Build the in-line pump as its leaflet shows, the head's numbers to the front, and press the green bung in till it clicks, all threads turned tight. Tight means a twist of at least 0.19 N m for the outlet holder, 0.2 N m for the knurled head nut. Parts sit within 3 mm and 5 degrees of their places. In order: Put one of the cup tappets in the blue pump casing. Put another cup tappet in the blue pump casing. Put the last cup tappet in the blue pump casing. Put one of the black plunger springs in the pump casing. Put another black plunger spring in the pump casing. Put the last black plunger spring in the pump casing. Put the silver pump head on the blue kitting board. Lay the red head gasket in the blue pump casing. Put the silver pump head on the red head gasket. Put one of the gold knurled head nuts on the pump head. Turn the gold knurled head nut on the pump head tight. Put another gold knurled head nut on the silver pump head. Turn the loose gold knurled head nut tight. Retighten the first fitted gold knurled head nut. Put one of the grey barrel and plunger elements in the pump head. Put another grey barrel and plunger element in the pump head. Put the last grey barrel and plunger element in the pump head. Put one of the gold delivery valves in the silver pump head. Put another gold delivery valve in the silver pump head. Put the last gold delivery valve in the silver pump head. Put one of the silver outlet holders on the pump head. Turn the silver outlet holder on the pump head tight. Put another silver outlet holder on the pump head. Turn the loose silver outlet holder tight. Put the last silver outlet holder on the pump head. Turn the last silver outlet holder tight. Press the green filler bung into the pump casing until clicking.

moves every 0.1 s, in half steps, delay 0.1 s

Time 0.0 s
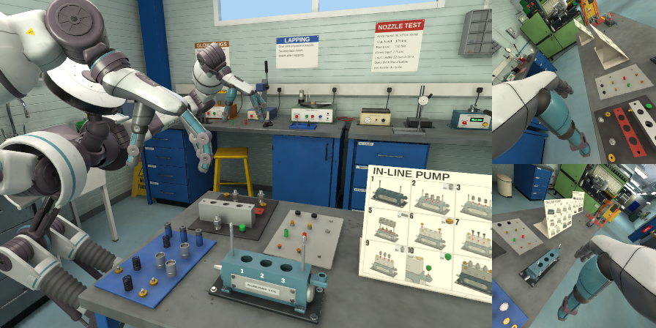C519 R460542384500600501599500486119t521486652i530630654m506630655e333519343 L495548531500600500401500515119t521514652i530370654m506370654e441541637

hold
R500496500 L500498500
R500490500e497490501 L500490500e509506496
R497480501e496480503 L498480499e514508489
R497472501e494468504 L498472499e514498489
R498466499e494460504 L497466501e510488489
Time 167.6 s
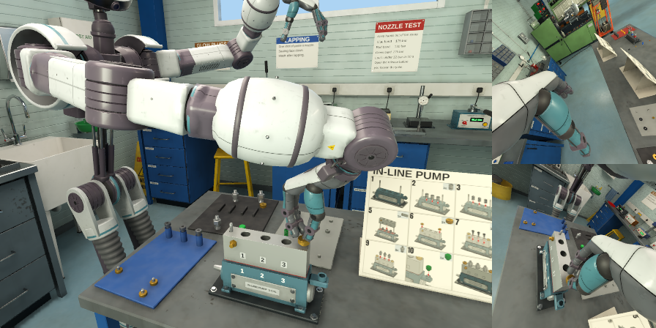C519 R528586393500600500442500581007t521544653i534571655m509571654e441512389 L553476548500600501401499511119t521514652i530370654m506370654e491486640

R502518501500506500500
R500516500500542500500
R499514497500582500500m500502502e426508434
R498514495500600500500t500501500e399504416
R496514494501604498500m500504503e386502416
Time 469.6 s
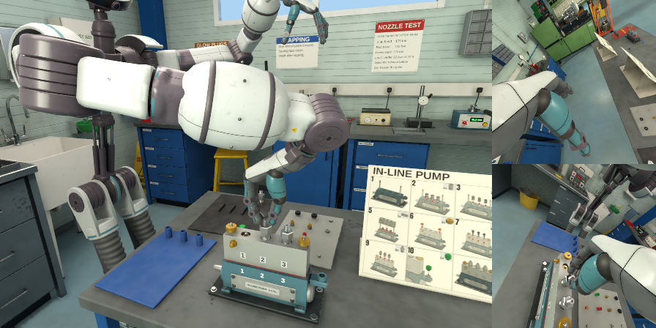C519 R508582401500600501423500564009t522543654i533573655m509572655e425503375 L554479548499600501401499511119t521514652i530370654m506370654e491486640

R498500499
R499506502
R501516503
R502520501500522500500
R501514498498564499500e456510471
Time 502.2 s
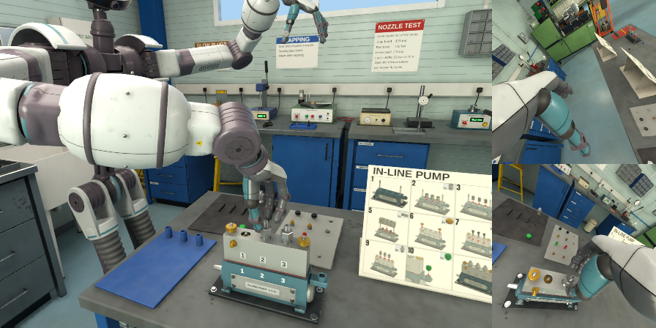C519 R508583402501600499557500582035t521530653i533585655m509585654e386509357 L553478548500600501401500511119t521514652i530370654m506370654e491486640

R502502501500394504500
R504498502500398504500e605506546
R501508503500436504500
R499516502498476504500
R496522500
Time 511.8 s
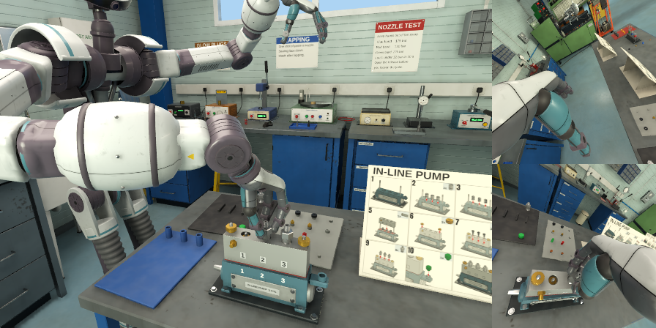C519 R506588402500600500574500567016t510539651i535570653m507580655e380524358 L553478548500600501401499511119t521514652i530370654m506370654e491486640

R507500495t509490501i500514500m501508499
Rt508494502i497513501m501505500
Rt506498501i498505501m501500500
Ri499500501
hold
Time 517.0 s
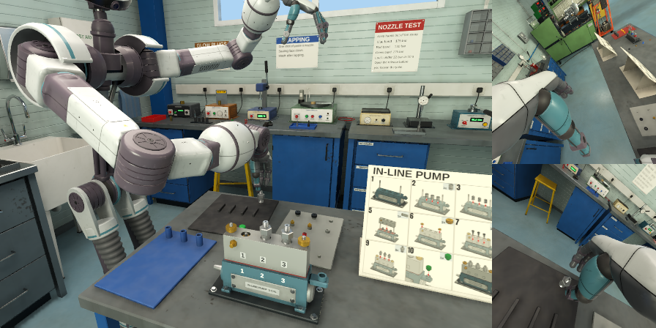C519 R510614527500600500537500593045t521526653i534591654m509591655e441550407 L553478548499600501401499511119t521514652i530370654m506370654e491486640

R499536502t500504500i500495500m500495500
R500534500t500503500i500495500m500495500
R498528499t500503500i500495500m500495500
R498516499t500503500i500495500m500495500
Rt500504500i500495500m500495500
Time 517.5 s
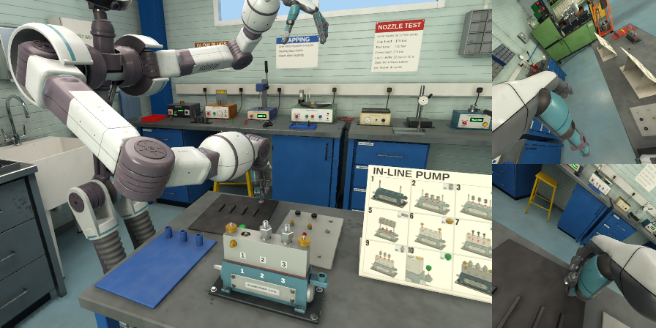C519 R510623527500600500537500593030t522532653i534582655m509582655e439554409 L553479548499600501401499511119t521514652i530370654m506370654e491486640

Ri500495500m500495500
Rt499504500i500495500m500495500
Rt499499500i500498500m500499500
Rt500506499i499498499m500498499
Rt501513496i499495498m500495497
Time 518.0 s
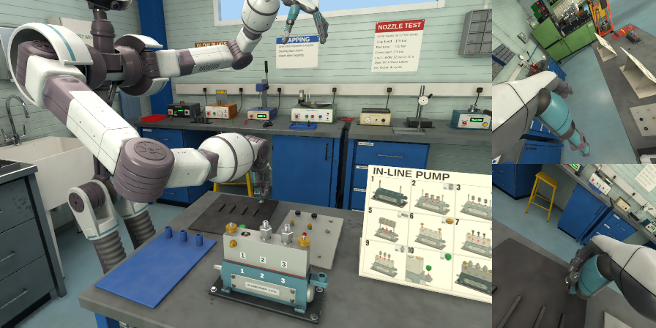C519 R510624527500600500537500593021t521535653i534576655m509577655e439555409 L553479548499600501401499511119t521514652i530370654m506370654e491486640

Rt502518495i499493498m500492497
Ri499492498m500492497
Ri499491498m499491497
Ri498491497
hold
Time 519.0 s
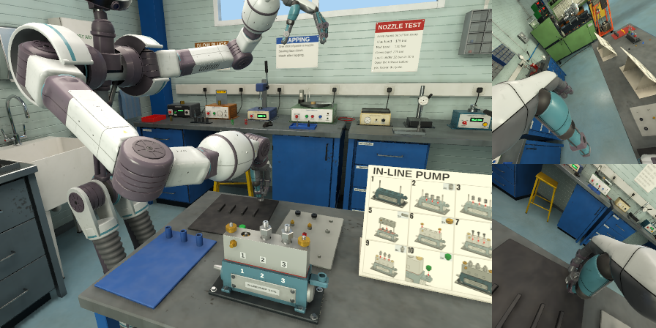C519 R510619524500600500535500594018t522538653i533576654m508575654e438551405 L554479548499600501401499511119t521514652i530370654m506370654e491486640

R489452411502486501500e469462437
R486454403501484503500e462464438
R486454399499482502500e461464440
R486458399499482502500e459466444
R486462399501482503500e458472450
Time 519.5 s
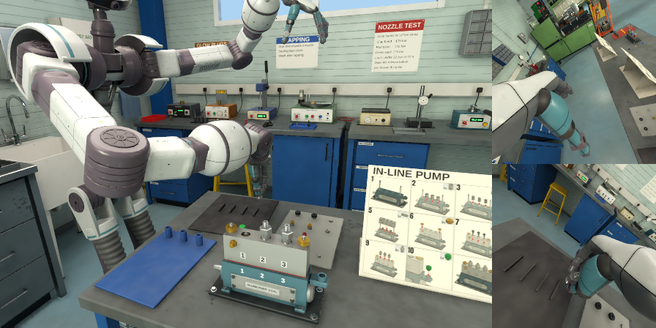C519 R507608503501600500523500597018t522538653i533576654m508575654e431543391 L553478548499600500401499511119t521514652i530370654m506370654e491486640

R489458398501482503500e459470452
R487460397499482502500e459470457
R485464396499482502500e460474460
R487462397499482502500e462472465
R487464397499482502500e463474468
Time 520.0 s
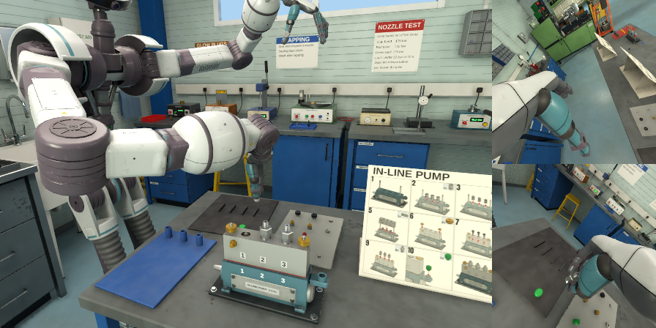C519 R504598476501600500507500600018t522538653i533576654m508575654e419536378 L553478548499600500401499511119t521514652i530370654m506370654e491486640

R488464395499482502500e466472469
R485468396498482504500e467474472
R486466394499484502500e470474476
R486466394499484502500e471474478
R486470394499482502500e474476480
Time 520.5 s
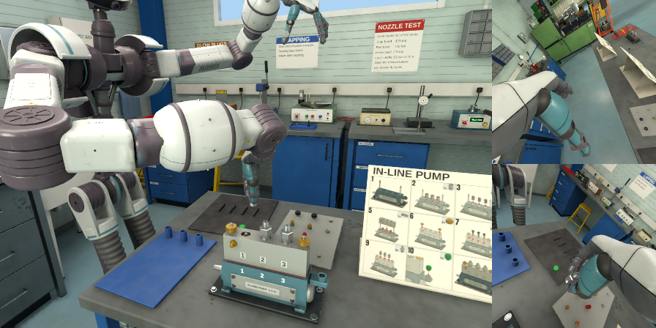C519 R501589448501600501490500600018t522538653i533576654m508575654e409529370 L554478548499600500401499511119t521514652i530370654m506370654e491486640

R486472394499482502500e479478483
R487474393499482502500e480478486
R486476394499482502500e484478487
R487482402497484501500e487482491
R488494413496488503500e492488494
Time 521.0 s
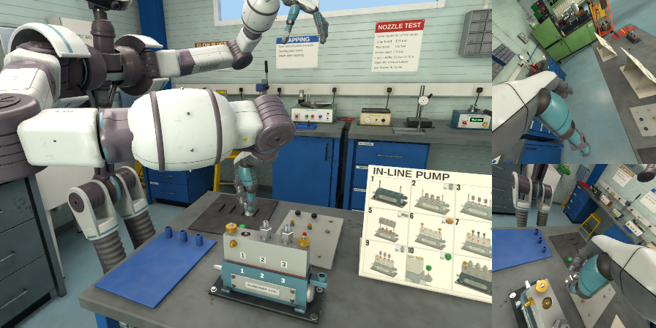C519 R498581420501600501474499597018t522538653i533576654m508575654e402523365 L554478548499600501401499511119t521514652i530370654m506370654e491486640

R492508440498492504500
R496520469
R499516488
hold
R500500500498500499500
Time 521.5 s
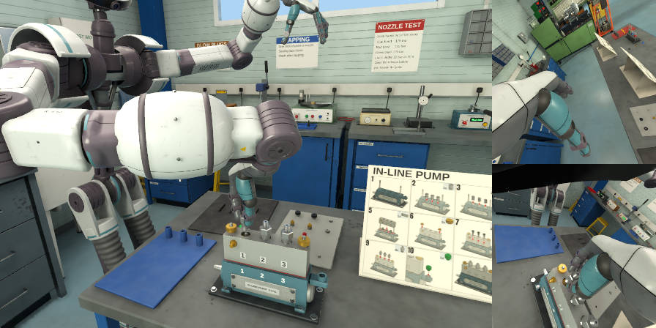C519 R496583406500600501468499595018t522538653i533576654m508575654e400523364 L554479548499600501401499511119t521514652i530370654m506370654e491486640

R499500502
hold
Re502478496
Re504460493
Re504452493
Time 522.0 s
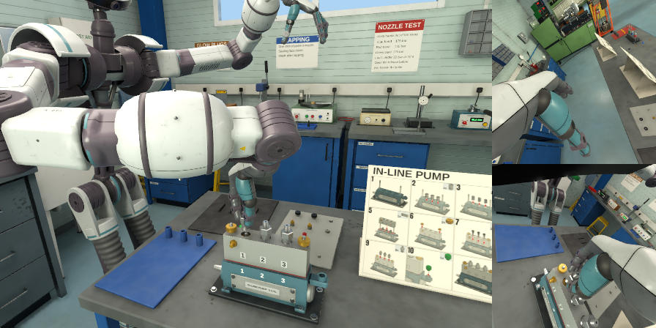C519 R496584406500600500468500595018t522538653i533576654m508575654e400521364 L553479548499600501401499511119t521514652i530370654m506370654e491486640

Re505454494
Re506454496
R500498500e508454497
Re507454499
Re509456500
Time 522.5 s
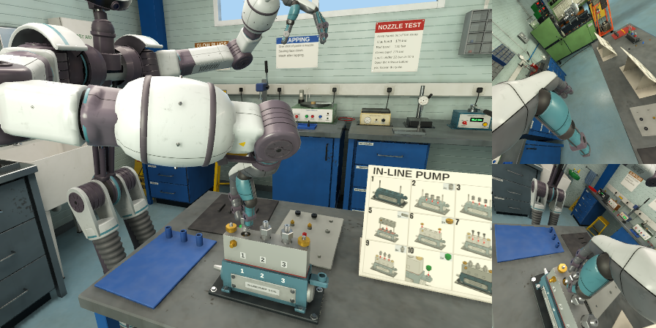C519 R496583406500600500468500595018t522538653i533576654m508575654e402509362 L553478548499600501401499511119t521514652i530370654m506370654e491486640

Re510454503
Re510460503
hold
hold
R500498500
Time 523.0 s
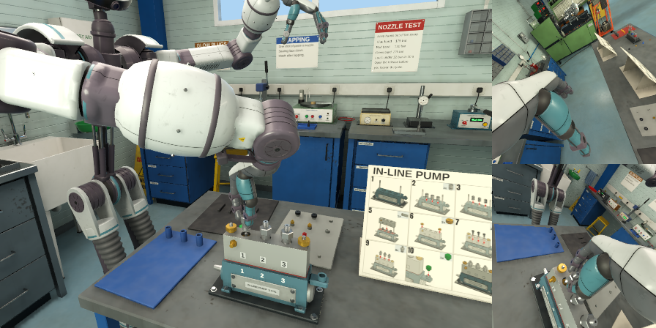C519 R496584406500600500468500595018t522538653i533576654m508575654e404499363 L553479548499600501401499511119t521514652i530370654m506370654e491486640

hold
hold
R497506501
R497512501t500516495m500493497
R497514501
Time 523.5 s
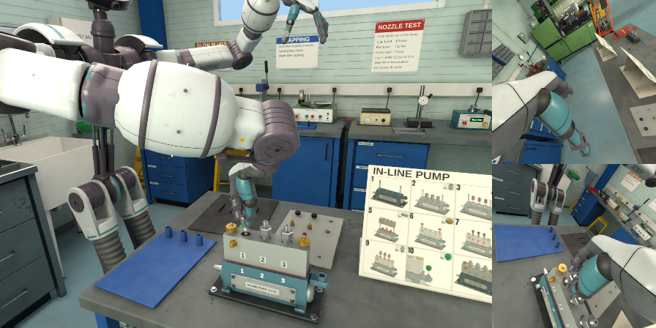C519 R496584406500600500468500595018t522538653i533576654m508575654e404500363 L553478548499600501401499511119t521514652i530370654m506370654e491486640

R500512500
R500512500
R500510500
hold
R501504503
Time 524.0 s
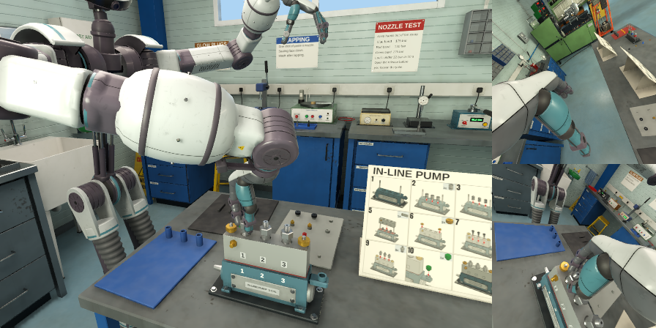C519 R496587406500600500468500595018t521537653i533576654m508575654e404501363 L553478548499600501401499511119t521514652i530370654m506370654e491486640

hold
hold
R499504502500538500500e465492485
R500504500500578500500
R500502500501594498500e411488468
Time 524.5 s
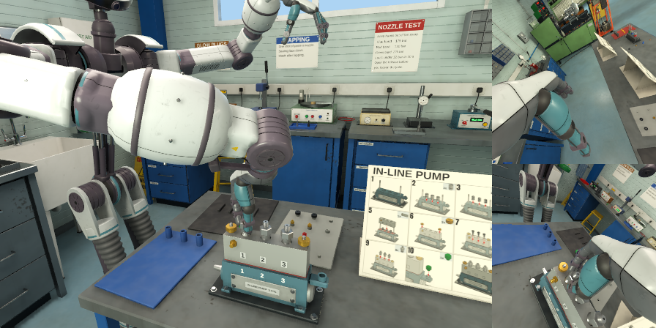C519 R496587406499600499495501600017t520537653i533575654m508574654e398500360 L554479548499600501401499511119t521514652i530370654m506370654e491487640

R498500499502594496500
R500502500502588496500t502517496m500495498e421480478
R500500500501582498500
R503500499501572498500
R503502499499560497500e469466495
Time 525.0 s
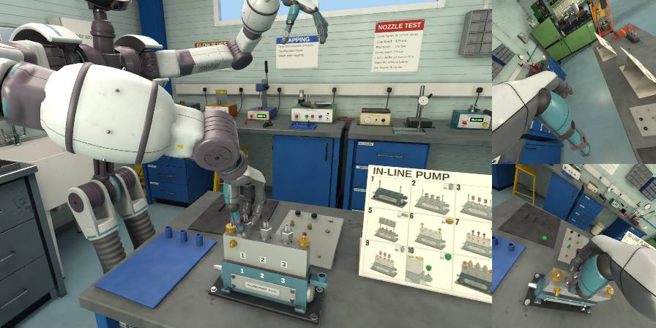C519 R496587406499600500562501578017t520538653i533576654m509575654e382495355 L553479548499600501401499511119t521514652i530370654m506370654e491487640

R500500500499552497500
R502500501500548496500
R502500501502532496500e495474502
hold
hold
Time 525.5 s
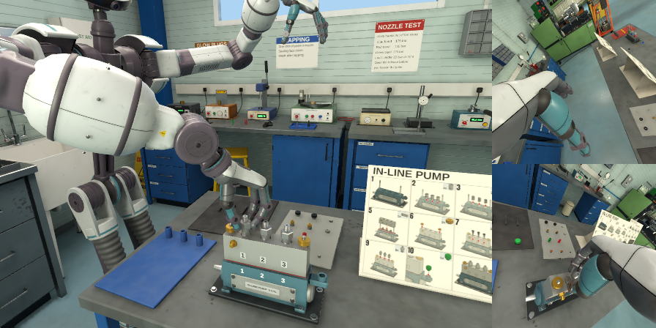C519 R495587406500600500588500548017t520537653i533576654m509574654e377487355 L553478548499600501401499511119t521514652i530370654m506370654e491487640

Rt503517495
Rt503514496i499493498m500495498
Rt501506498i500497499m500498499
Rt499500500i500501500m500501500e496510498
R502494501t499500500e492516498
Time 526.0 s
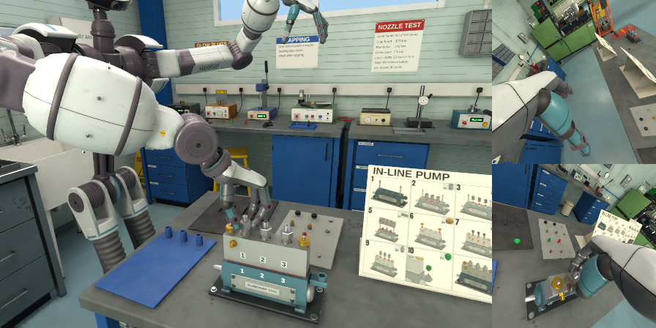C519 R496587406500600500588500548018t521536653i534576654m509574654e377486355 L553478548499600501401499511119t521514652i530370654m506370654e491486640

R500488500t499500500m500501500e490514497
R500478500t501500500i500501500m500501500e489502499
R497474501t501499500i500503500m500503500
R500476500t501495500i500506500m500507500
R498494499499500502500t501496500m500507500
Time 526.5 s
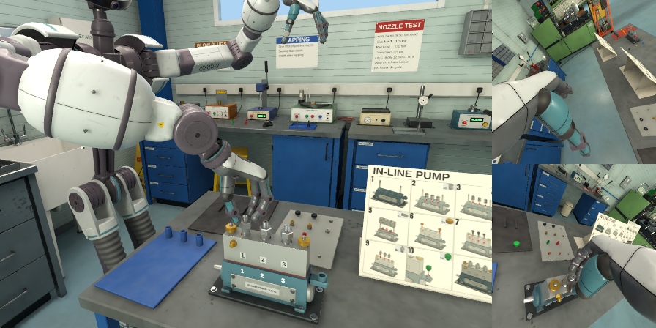C519 R496582406501600500588499548026t521533653i533580654m509579654e374488354 L553478548500600501401499511119t521514652i530370654m506370654e490486640

Rt501498500i500504500
hold
Rt500503500i500500501
R500500500500482500500t500506500i500496500m500496500e501522498
R500500500500460500500t500509500i500492500m500492500e504550497
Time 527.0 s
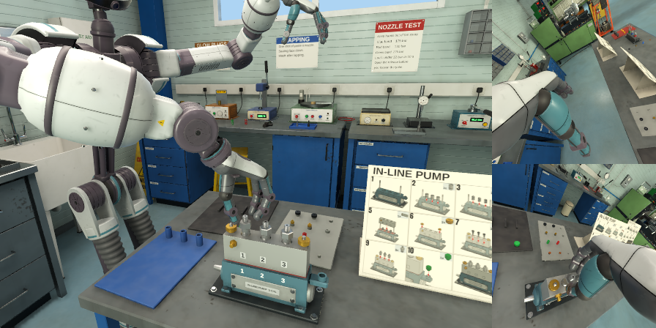C519 R496582406500600500585500552028t521534653i533583655m509583654e374489354 L553478548499600501401499511119t521514652i530370654m506370654e491486640

R499502497500448500500t500505500i500494500m500490501e510558498
R502500496502444501500t500504500i500495500m500496500
R503500499502434501500t500504500i500495500m500496500
R502500501500422500500t500504500
R501500503499412502500t500504499i500498499m500497499e580518520
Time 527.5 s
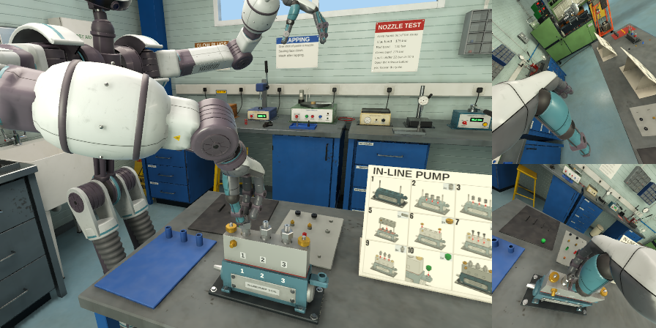C519 R496582406501600500549500587012t522542653i533574655m509574654e378499354 L553478548500600501401499511119t521514652i530370654m506370654e491486640

R502500501498404504500t500501500i500499500m500499500
R504498500499398502500e606508533
R504504502500396504500
R504500502498394504500e606498542
R504498502496394503500
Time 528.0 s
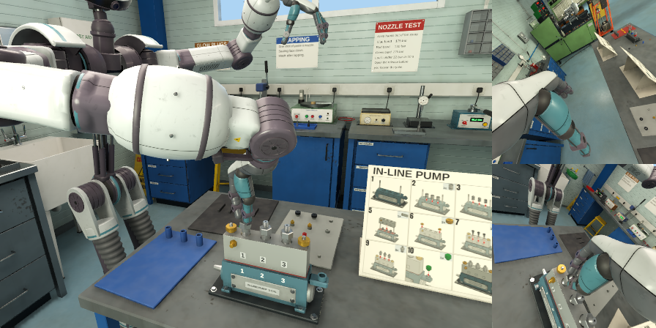C519 R496582406502600502452499588009t522543653i533572655m509572655e406503364 L554479548499600501401499511119t521514652i530370654m506370654e491486640

R502504501496418504500e573492537
R501516503496460504500
R498518499496514503500
R497514496497564501500m500501501e457508478
R498512495497594501500m500503502e428504466
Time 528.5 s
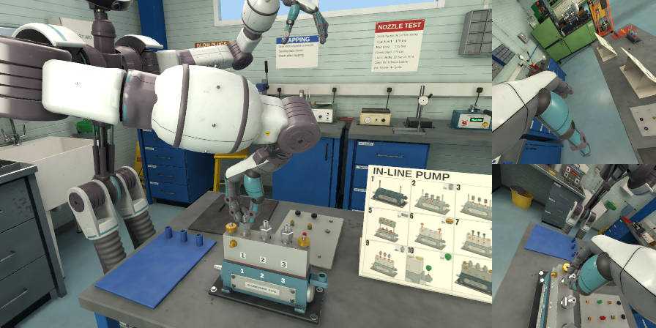C519 R496583406500600501432500573008t521543653i533572655m509570653e414503368 L553479548499600500401499511119t521514652i530370654m506370654e491486640

R498512495499604502500t500501500m501504503e411502460
R498512495500606500500m501504503e400500459
R498512495500606500500m501505504e394496462
R496512496501602498500t500502500m501506504e397490468
R496514496501594498500t500502499e412486476
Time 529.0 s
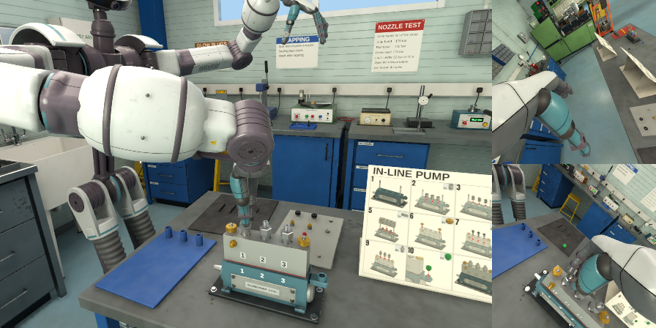C519 R496583406499600499520501598008t521543654i533572655m509570653e392503358 L553479548499600500401499511119t521514652i530370654m506370654e491486640

R496514498501586498500m500507504e426482483
R496514498501572498500e443482489
R496514498500562500500t501503500m500508505e461480494
R498514499502556501500e473478495
R498514499502556501500
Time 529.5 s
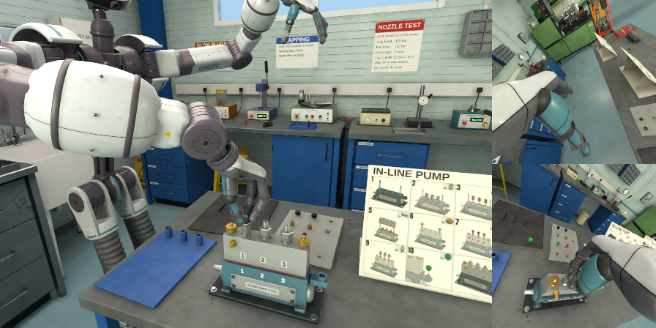C519 R496583406500600500581500559008t521543654i533572655m509570653e374495354 L553479548499600501401499511119t521514652i530370654m506370654e491486640

R497516501500554500500t501502499m501509506e481496497
R497516501500552500500t501502499e481520497
R497516501502552501500m501510506e486530497
R497516501502556501500t501503499m501510505
R497518501500562500500m501510505
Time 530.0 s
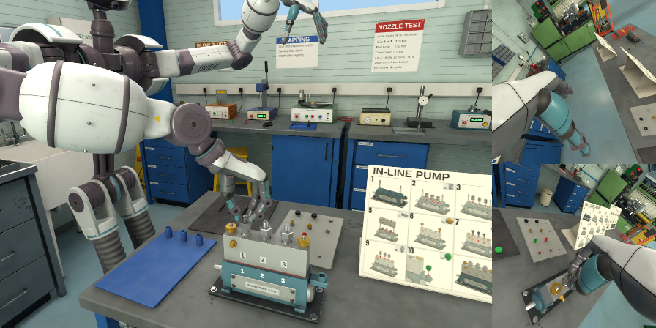C519 R496583406500600500598500519008t521543653i533572655m509571654e370497353 L553479548499600501401499511119t521514652i530370654m506370654e491486640

R499518502500566500500m501510505
R502518501502570501500m500510505
R502518501501580503500e554516509
R502518501501590503500m500511505e576514514
R502518501502598501500m501511505e593518520
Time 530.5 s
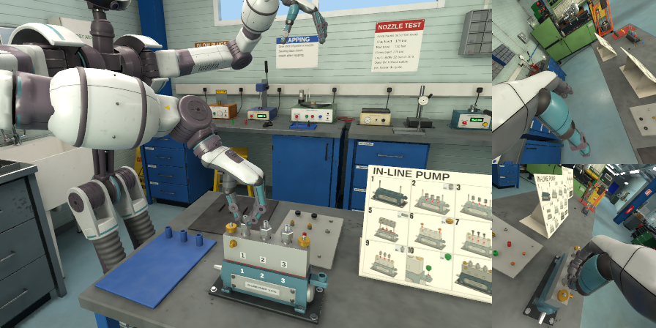C519 R495583406501600500589500454008t521544653i533572655m509572654e376502354 L553478548500600501401500511119t521514652i530370654m506370654e491486640

R502518501499604502500e605522526
R502518501499606502500e612526536
R503518499501606503500t501502500e607528541
R502518501501606503500e602520542
R502516501500600504500e595494543
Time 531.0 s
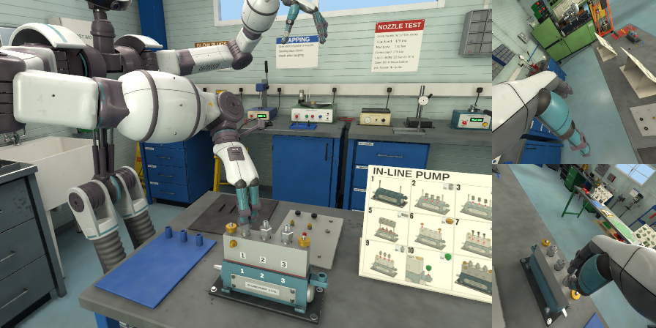C519 R496583406501600501513501401009t521544653i533572655m509573654e400506361 L553479548499600501401499511119t521514652i530370654m506370654e491486640

R503508499498566504500e562484529
R501498498499522502500e521486511
R499496497500466500500m500507504
R497498496500422500500t500501500m500505503
R495500497500400500500t500499500m500494497e420470464
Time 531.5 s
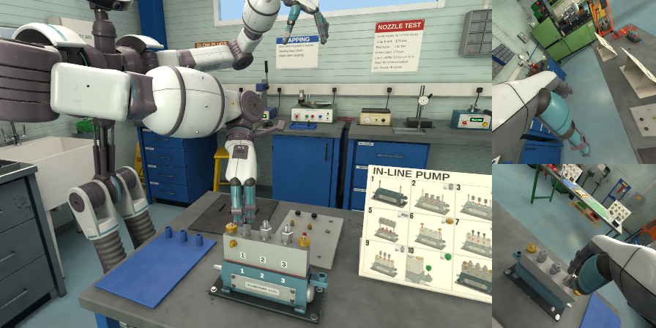C519 R496582406499600500503500400012t522544653i533572655m509581659e407502364 L554478548499600500401499511119t521514652i530370654m506370654e491486640

R496500498501396498500t499500500m500492496
R498500499502396496500e392480461
R498504499502396496500m500497498
R499502497501398498500e393490473
R499500497503402499500
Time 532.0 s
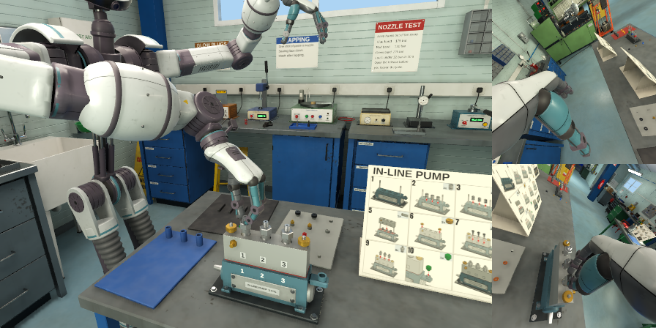C519 R495583407498600499578501438009t522544654i533572655m509573655e387498357 L553478548499600500401499511119t521514652i530370654m506370654e491486640

R501498498504414497500t499501499e427488485
R499504497504426497500
R501502498505432498500
R503498499505438498500e480482499
R501500498503444499500
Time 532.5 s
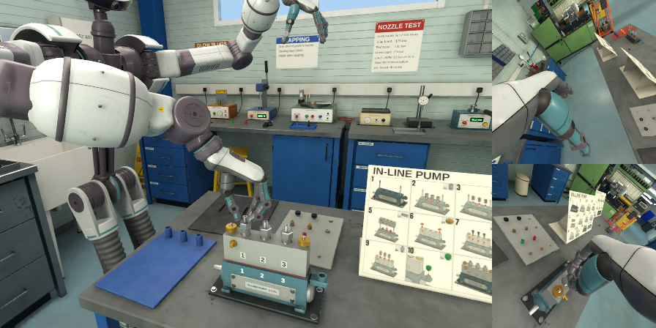C519 R495582406499600499600501506008t521544653i533572655m510573654e372495353 L553478548500600500401500511119t521514652i530370654m506370654e491487640

R501500498503446499500t501500500
R501502498503448499500
R503502499502448501500
R503502499502446501500
R503500499502444501500
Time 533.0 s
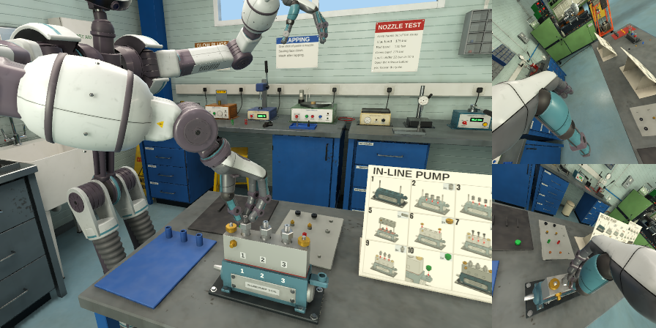C519 R495582406500600499584501554008t522544653i533572655m510573654e372493353 L553478548500600501401499511119t521514652i530370654m506370654e491486640

R500500500502444501500
R502500501502434501500
R502500501501424503500
R504502502501416503500e576522518
R504502500501406503500
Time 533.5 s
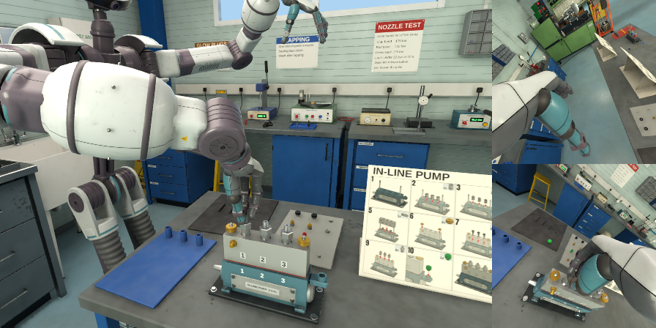C519 R496582406501600499537500593008t522544653i533572655m510573654e381500355 L553478548500600501401499511119t521514652i530370654m506370654e491486640

R504500500501398503500e605510532
R501502503498396504500
R503500504498396504500e606498542
R503500504498396504500
R502498501496412503500e579492540
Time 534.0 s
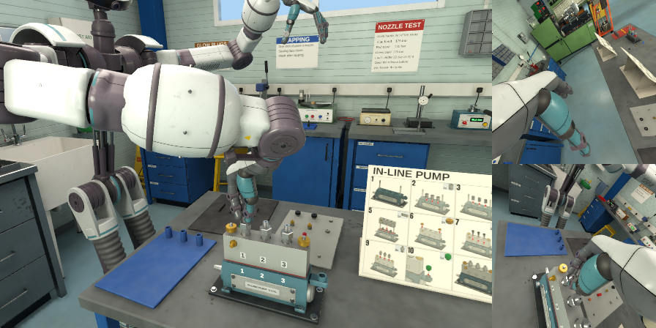C519 R496582406502600502439500579008t522544653i533572655m510573654e410503366 L554478548499600501401499511119t521514652i530370654m506370654e491486640

R500500500496452504500
hold
R498502499496498503500
hold
R500504500
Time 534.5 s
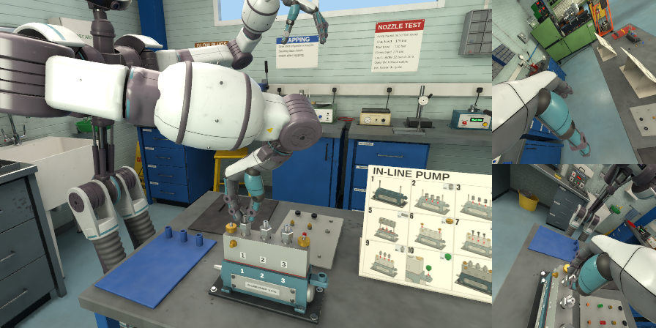C519 R496582406500600500423500564008t522544653i533572655m510573654e415502369 L553478548499600501401499511119t521514652i530370654m506370654e491486640

R500514500
R500520500500516500500
R500514500500556500500e462510478
R499512497500590500500e430506465
R500512496501602498500m499503503e412504458
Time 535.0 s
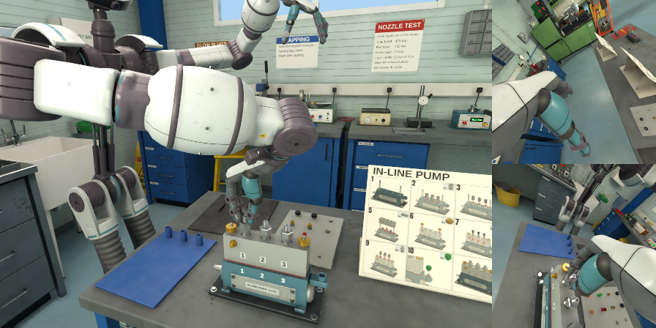C519 R496584406500600500443500582007t522543653i533572655m509570652e412503367 L553479548499600500401499511119t521514652i530370654m506370654e491486640

R500512496501606498500t499500500i500499499m500505503e400502459
R499512497501606498500t500503499i500497499m500503502e395498460
R499512497501602498500t500506499i500496499m500502502e398492467
R499512497501594498500t501506498e410488475
R499510497501586498500t501507498m500501502e424482482
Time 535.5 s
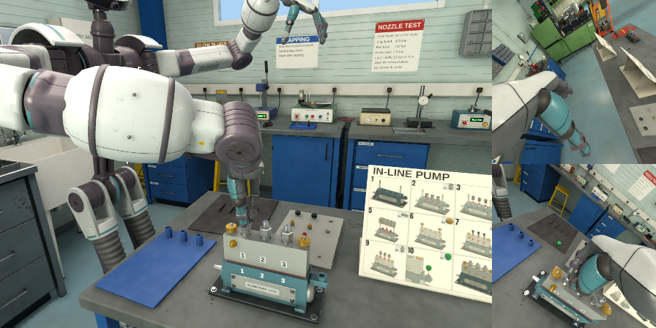C519 R496584406499600499534501594006t521543653i534570654m509569651e388502357 L553479548499600500401499511119t521514652i530370654m506370654e491487640

R499512497501576498500t501508498i499497499e441480488
R499512497501564498500t501509498m500500501e457480492
R499512497501556498500e469478495
R499512497501556498500t501507498m500501501
R498512499501554498500t500506499i500498500
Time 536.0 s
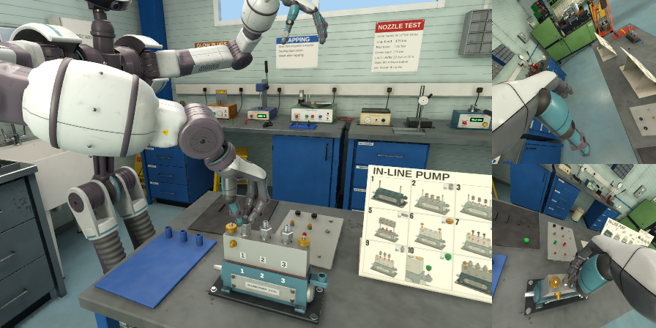C519 R496584406500600499583501556004t522544653i533569654m509569652e375495354 L553479548499600500401499511119t521514652i530370654m506370654e491487640

R500512500502552501500t500504499i500499500m500502502e481514497
R500512500502552501500e484532496
R499514497500554500500t501502499m500503502
R498514499498560499500i500501500
R500514500500566500500t501501500
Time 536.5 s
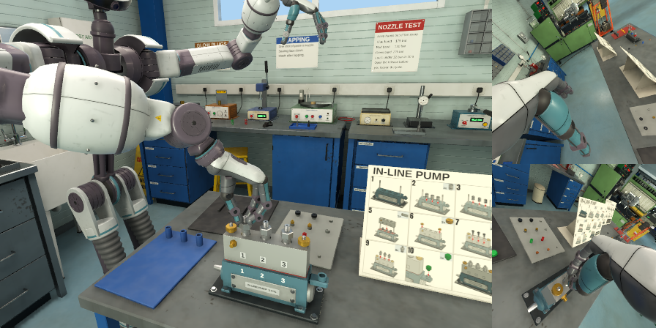C519 R495584406500600500599500510005t521544653i533569654m508569652e370497353 L553479548499600501401499511119t521514652i530370654m506370654e491487640

R500512500500568500500t501502500
R500512500500578500500t501505499i500499500m501502502e546518507
R500512500500590500500e567516514
R502512501499598502500t501504499i500499500e588518520
R502512501499602502500t501502499m500502502e603520527
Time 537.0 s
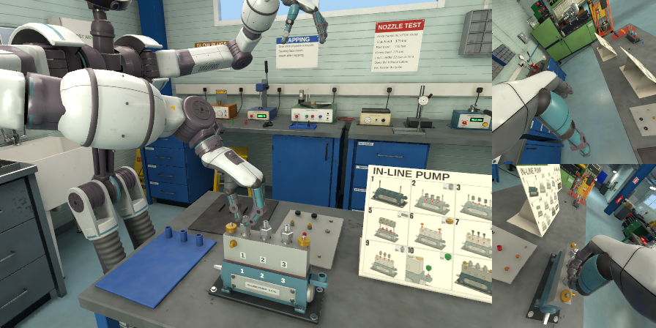C519 R495584406501600501575500434004t521544653i534569654m509569652e384503356 L553478548500600501401500511119t521514652i530370654m506370654e491486640

R502512501499604502500i500501500m500503502e609522533
R502512501499604502500t500501500e608526539
R502512501498606504500t500502500e602530542
R502512501498604504500t501505499i500499500m500502502e594522545
R502504501498574504500e563510531
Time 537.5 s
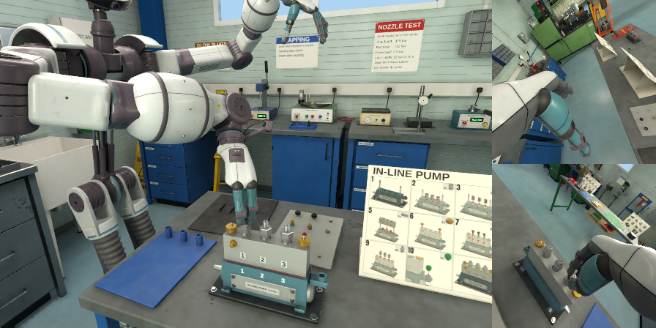C519 R496584406501600501488501401005t521544653i534569654m509569652e409508365 L553478548500600501401499511119t521514652i530370654m506370654e491486640

R502492501t501504499
R501490498499476502500
R499494497500430500500t500501500e451472473
R495498497500404500500
R494500499500396500500t500501500i500501500m500501500e406474459
